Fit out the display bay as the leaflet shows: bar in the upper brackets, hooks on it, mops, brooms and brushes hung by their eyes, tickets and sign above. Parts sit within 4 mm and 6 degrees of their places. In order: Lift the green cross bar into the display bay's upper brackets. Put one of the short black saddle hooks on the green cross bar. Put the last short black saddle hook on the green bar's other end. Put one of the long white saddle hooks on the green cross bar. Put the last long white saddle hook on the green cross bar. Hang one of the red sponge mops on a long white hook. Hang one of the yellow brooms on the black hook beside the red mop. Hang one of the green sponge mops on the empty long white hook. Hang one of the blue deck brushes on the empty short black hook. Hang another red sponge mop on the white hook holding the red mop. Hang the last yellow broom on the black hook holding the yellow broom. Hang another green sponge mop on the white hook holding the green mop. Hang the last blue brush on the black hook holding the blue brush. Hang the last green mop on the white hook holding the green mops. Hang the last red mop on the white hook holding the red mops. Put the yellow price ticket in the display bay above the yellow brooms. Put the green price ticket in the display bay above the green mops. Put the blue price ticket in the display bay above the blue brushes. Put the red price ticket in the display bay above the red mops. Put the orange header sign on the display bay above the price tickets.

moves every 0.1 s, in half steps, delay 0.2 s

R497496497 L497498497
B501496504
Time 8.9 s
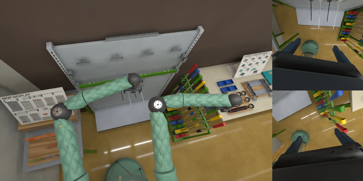C566 R677749322500600500600500505110e553710314 L516756360500600500600500505110e403715303

B502486515
B504474530
B506463542
B508457548
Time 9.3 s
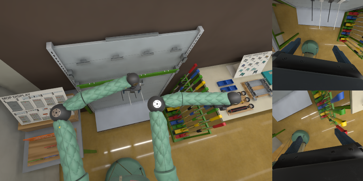C566 R675748327500600500600500508110e553710316 L513756360500600500600500508110e403715302

B508455550
L501496498 B508459546
B506467537
B503479523
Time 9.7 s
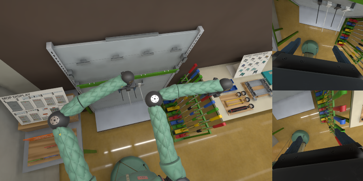C566 R670749354500600500598500521110e549710324 L504757364500600500598500521110e402715291

hold
hold
hold
hold
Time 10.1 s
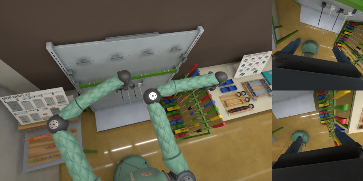C566 R666749364500600500596500527110e546710328 L499756365500600500596500527110e402715284

hold
hold
hold
hold
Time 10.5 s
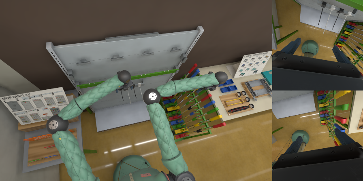C566 R666749364500600500596500527110e547710329 L500756365500600500596500527110e403715285

hold
hold
hold
R501494498 L501494498
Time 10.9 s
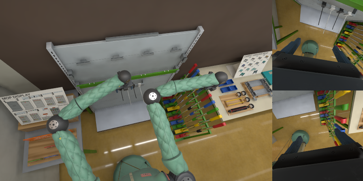C566 R665748363500600500596500527110e546710329 L499756364500600500596500527110e402715284

R499484497e499498502 L499484497e507496508
R497470497e499484502 L499470497e506482507
R498456495e498472504 L498458495e507470508
R498448495e501466503 L498450495e507466508
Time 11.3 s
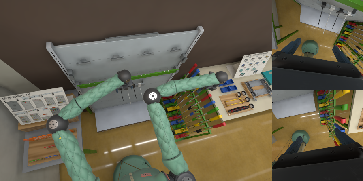C566 R666746364500600500596500527110e546707329 L500753365500600500596500527110e402712284

R499440497e501462503 L497440497e509460509
R499444497e501464503 L499444497e509462509
R499446497e501464503 L499448497e509462509
R499450497e501464503 L499452497e509464509
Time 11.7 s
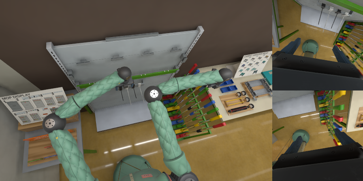C566 R666736363500600500596500527110e546700329 L499744364500600500596500527110e402705284

R499452497e501466503 L499452497e507466508
R500450496e501466503 L497452497e507464508
R498450495e501466503 L498452495e507464508
R498452495e499468502 L498454495e509466509
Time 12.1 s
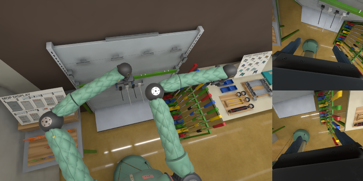C566 R666725364500600500596500527110e547687329 L499733365500600500596500527110e403693284

R497456497e499470502 L500456496e509470509
R499458497e500474504 L499458497e509472509
R499456497e500472504 L499456497e509470509
R499452497e501468503 L499454497e509466509
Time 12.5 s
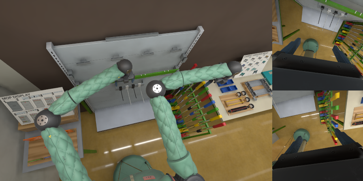C566 R666716363500600500596500527110e547679329 L499724364500600500596500527110e402684284

R499454497e501468503 L497454497e509468509
R498456495e500472504 L498458495e509470509
R498456495e500472504 L498458495e509470509
R497458497e498470504 L499460497e509470509
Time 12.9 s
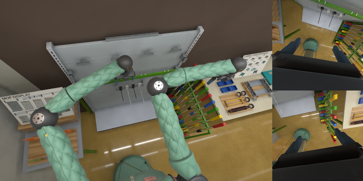C566 R666709364500600500596500527110e547672329 L499716365500600500596500527110e402677284

R499466497e498476504 L499466497e509474509
R500480496e500490504 L499480497e509488509
hold
hold
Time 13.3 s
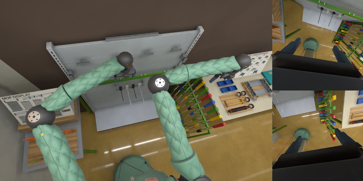C566 R666702364500600500596500527110e546664329 L499710364500600500596500527110e402669284

hold
hold
hold
R508498493496498494465 L495502491500494496465
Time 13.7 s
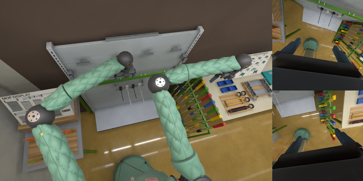C566 R666702364500600500596500527110e546663329 L499709365500600500596500527110e402668284

R520504489492498488500 L490508489498488490500
R534514487481496474500 L478522486491478481500
R547518484471492463500 L473530481485468474500
R546522486461488454500 L468536479482460468500
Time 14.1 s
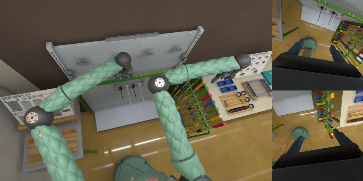C566 R670703362509599493596493528080e546669330 L498712363507600497594495535075e398672282

R541518488456486447500 L468534474478456466500
R530518492452486446500 L468532474476454465500
R521516496450484445500 L474526475475454467500
R513514499452484446500e481658478 L479520478475456469500e465558467
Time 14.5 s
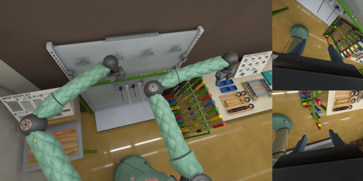C566 R679708360543584466586473543075e543695332 L491720359532594488575482564075e386685275

R507514503450486445500e484658471 L480516480476458470500e466552467
R504510506450486445500e495664463 L481512485477458472500
R498508510452486446500e506666457 L483512488477460474500
R494504513454486442500e515666447 L488506492477460474500
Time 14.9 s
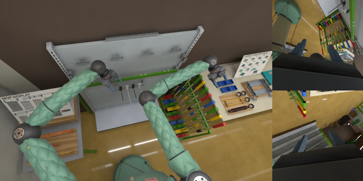C566 R680711361573546449568462563075e540726326 L487724356555582486548483586075e376695266

R491500516455488440500 L489508495478462477500
R486492518456488441500 L490504498479464478500
R479488521456486441500 L492504499479466479500
R471484524457486439500 L494504499479466479500
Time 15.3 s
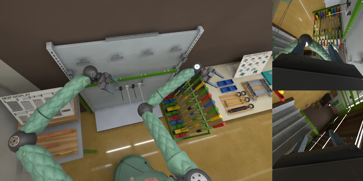C566 R679711364585502448549462579075e541750318 L484726355569571490523491597075e371701260

R465480528460486438500 L495500502482468481500
R457480533461484436500 L494502504484468482500
R446478537461484436500e597614421 L495500506483468484500
R433480542461482434500e606602420 L495502506481470483500
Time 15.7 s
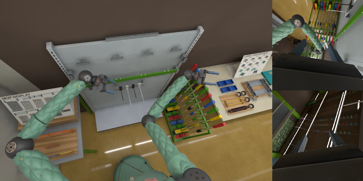C566 R670707371578447467523475594075e556786298 L482727356581559500496506600075e365708252

R425480545463482435500e619588424 L495502506483472484500
R416488546463482435500 L494504508485470485500
R407492546463482435500 L494500508485470485500
R399498544463484435500 L492502507485472485500
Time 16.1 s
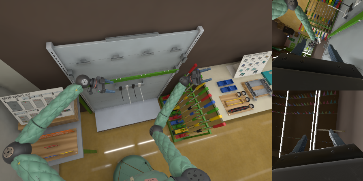C566 R655704381548412495504496600075e578806281 L480728358586550512476520595075e362710247

R393504544464484433500 L494502508487474485500
R388514544464484433500 L491502509489474486500
R384524542465486432500e674494455 L490502508489474486500e494504489
R384534538465488432500e675476467 L490504507489474486500
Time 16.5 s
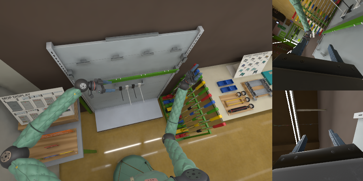C566 R633705391505403523497523597075e610814266 L478729360587542524460533586075e359712242

R386540534466490430500e680454476 L489506504488474488500
R395546529467492432500e674436488 L488506503488474488500
R403548525470496434500e658424501 L488504503491476487500
R418550522476500437500e645412510 L488506503491478487500
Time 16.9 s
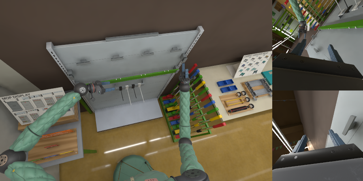C566 R610714400460420545507546588075e645806258 L476731362585537537449544574075e356710237

R428548518480502438500e640394519 L484506502490480489500
R440546517481506439500e635378526 L484506497492480490500
R451544515485508441500 L485508495492480490500
R461538513489510440500 L483506494492478488500
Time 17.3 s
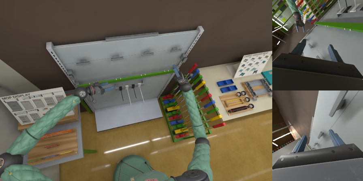C566 R595725405433452557530553580075e673787259 L473733363582533547443554562075e354709234

R474530510496512441500 L479508493492480488500
R486522511501516439500 L475510491491480487500
R496516509505514445500 L478510490492480488500
R504508506509512456500 L480510491494484489500
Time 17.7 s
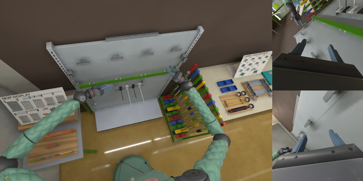C566 R589733408426484565556538573075e695757265 L469735362577530557440563549075e351706229

R507504503509508465500 L483512490494486489500
R505502502510508467500 L482510492493488490500
R505500502509506469500 L482508492495488491500
R504504500510504472500 L480512491495488491500
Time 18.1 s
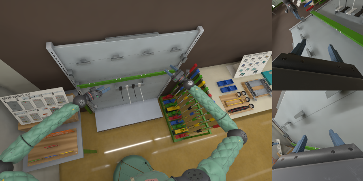C566 R590735410429500570570516570075e704734268 L466738361572527564440570539075e350702226

R503506497512502473500 L480512491496488489500
R502508496514502473500 L481510494496488489500
R501512498514500473500 L478518495494488489500
R498520499515498472500 L473520497492486488500
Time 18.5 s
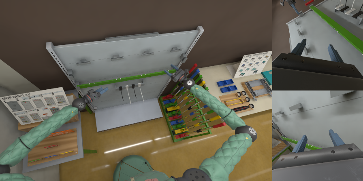C566 R591737411432508572572495569075e706720271 L462741360569524569442575531075e349701223

R496526498513498471500 L471524496493484486500
R498536499517498468500 L467526500494480484500
R499554502521498459500 L457540503492474479500
R501574503526498452500e478474539 L450548508492468474500
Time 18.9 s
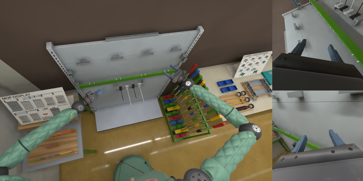C566 R591743411433515573568473568075e706712274 L456746360562521575447582521075e348701221

R516594509533502442500e475480541 L439562514493460471500
R532612512537506438500 L429574521495452467500e508554510
R552604512537512442500 L425580521499448464500e513566515
R568600509541518442500 L423582516500444465500e518572519
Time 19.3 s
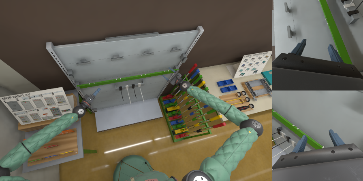C566 R593758413440522577554441560075e705707277 L446757363547516587459591506075e347705219

R582586502544522445500 L423582505506444468500e520578518
R591576493547524449500 L423582496509444471500e523582517
R590558486545524454500 L431572487510448474500e525578518
R580544479538520460500 L441562480510454478500e525568518
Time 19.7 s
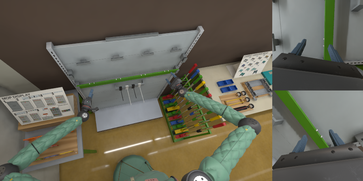C566 R611781414462516591525407527075e703709279 L428777366509506599485599495075e351723220

R563530478529516469500 L454548480509462484500
R544516480522512479500 L469532482509474491500
R524508486515508487500 L481516489507484494500
R513504491508506493500 L486510492503490497500
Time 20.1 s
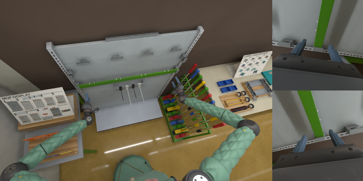C566 R624788410475503597504400504075e704713277 L418788363483501598498600499075e354733221

R505500494 L494502495
R502496496503502499500
hold
hold
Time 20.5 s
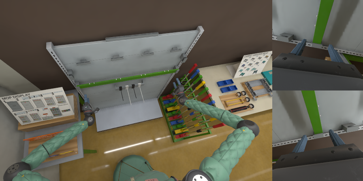C566 R626789409478500598500400500075e704713277 L417789362478500598500600500075e354735221

L499498497
hold
R497494497 L497498497
R498492495 L498496495
R498492495
hold
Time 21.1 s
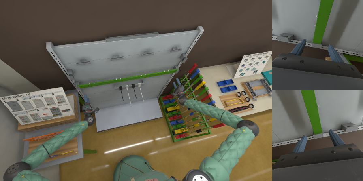C566 R626789409478500598500400500075e704713277 L417789362478500598500600500075e354735221

hold
R495496515 L494498513
R489498534 L489500534501500498500
R480502563 L482504564e524506550
R477504586 L476506588e531506567
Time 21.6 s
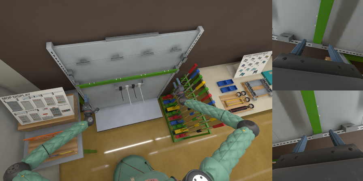C566 R626789411478500598500400500075e702714279 L416789364478500598500600500075e355736223

R474502602 L472502601e537508574
R474500596 L474500598e539510570
R479494572 L481496572e534508557
R486492546 L486494546e528506545
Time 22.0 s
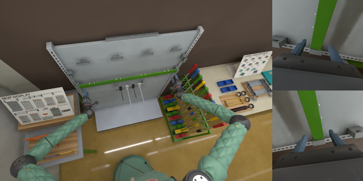C566 R621790431478500598500400500075e692719292 L412791383478500598500600500075e361737235

R494492524 L490492522
R496492509 L496492509
L499496502
R498496499
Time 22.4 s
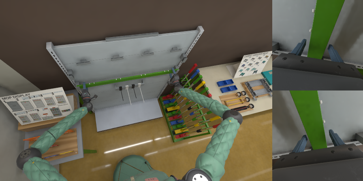C566 R619790440478500598500400500075e688720296 L409791393478500598500600500075e364736239

hold
R498498499500500500460 L498500499500500500460
R499496497501500498460 L497498497500500500460
R500494496501500498460 L498496495502500501460
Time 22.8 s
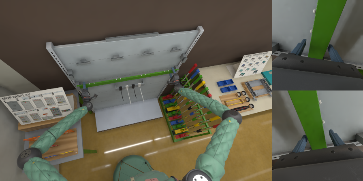C566 R619790441478500598500400500075e688720296 L409791394478500598500600500075e364737239

R500494496500500500460 L498496495502500501460
R497494497500500500460 L499496497500500500490
R497492497500500500490 L499496497500500500490
R497490497500500500490 L497496497500500500490
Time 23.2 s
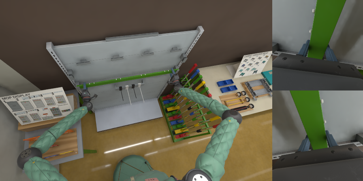C566 R619791441478500598500400500050e688720296 L409791394478500598500600500050e364737239

R497492497500500500490
hold
L500496496
hold
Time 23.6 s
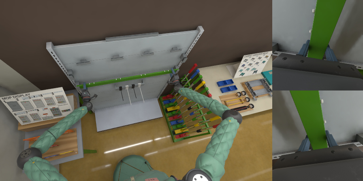C566 R619790441478500598500400500050e688720296 L409791394478500598500600500050e364737239

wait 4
R500492496
hold
hold
hold
R500476496 L499478497
R498454495 L500458496
R498426495 L500428496e494472508
R499410493e507470499 L499412493e490462507
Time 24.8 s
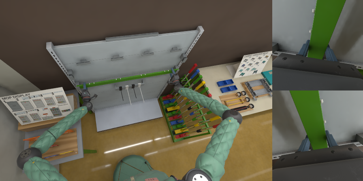C566 R619788441478500598499400500050e689718295 L409789394478500598500600500050e363735238

R502406481e515468491 L502406481502500501500e487462499
R505410465e522470481 L505412465e483464488
R508422453e524476476 L510420454e483470484
R510424454e522476475 L510426454e484474482
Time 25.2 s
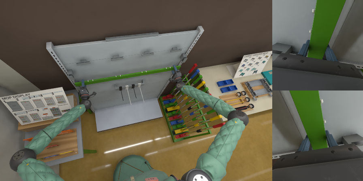C566 R619773440478500598499400500050e694712291 L409775393478500598501600500050e359728236

R505414469e518476480 L505416469e487468490
R500396485e513472486 L502396486e490458498
R497386497e508472493 L497384497e491452500
R498380499e505470494 L499380497e494452504
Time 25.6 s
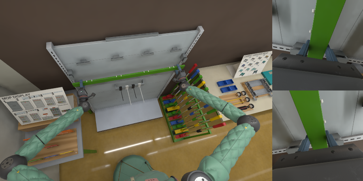C566 R621754431478500598499400500050e703704281 L411756384478500598500600500050e353717229

R498386499e503474499 L498386499e497454507
R497396503502500501500e496476509 L496396505e502462514
R491424520 L493428521e508472526
R487456538 L488460536
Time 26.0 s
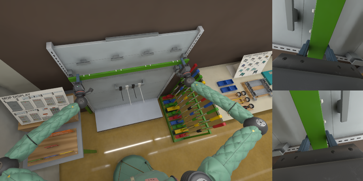C566 R621732431478500598500400500050e705697277 L411733384478500598500600500050e351707228

R487494543 L488496541
R489512534 L489512534
R493512516 L494512517
R496502498 L496502500
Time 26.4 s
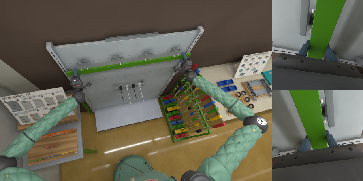C566 R619725438478500598500400500050e702697282 L410726390478500598500600500050e353705232

L500496491
R500490491
hold
hold
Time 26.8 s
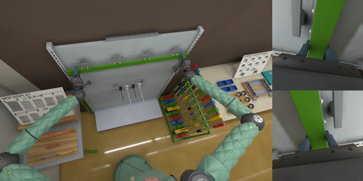C566 R619728440478500598500400500050e701697283 L409729393479500598500600500050e353706233

hold
hold
hold
R499494493 L499492493
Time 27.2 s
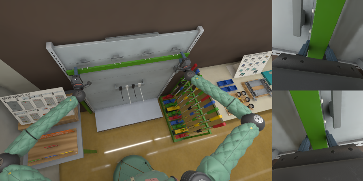C566 R619728441478500598500400500050e701698284 L409729393478500598500600500050e354707233

hold
hold
hold
R496494498
